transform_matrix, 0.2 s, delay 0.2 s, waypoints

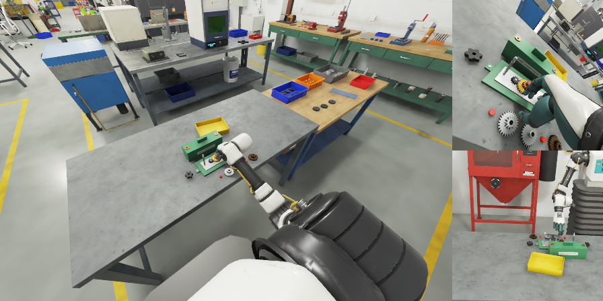R 482 -342 73, 0 -1 -100, 100 1 0, 37, tips 15 20 124, 24 73 125, 6 73 125, -10 40 66, -22 39 60. Base. Head -36 47. Camera 56 -50 708, 55 -39 -74, -58 -81 0
matrix: -0.012 1.000 0.002 0.482 1.000 0.012 -0.006 -0.342 -0.006 0.002 -1.000 0.073; gripper: 0.037; thumb: 0.015 0.020 0.124; index: 0.024 0.073 0.125; middle: 0.006 0.073 0.125; ring: -0.010 0.040 0.066; little: -0.022 0.039 0.060
base: 0.000 0.000 0.000
head: -0.620 0.826

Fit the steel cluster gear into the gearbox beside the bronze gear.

matrix: -0.022 1.000 0.000 0.440 1.000 0.022 -0.003 -0.345 -0.003 0.000 -1.000 0.050; ring: -0.010 0.040 0.065; little: -0.021 0.039 0.060
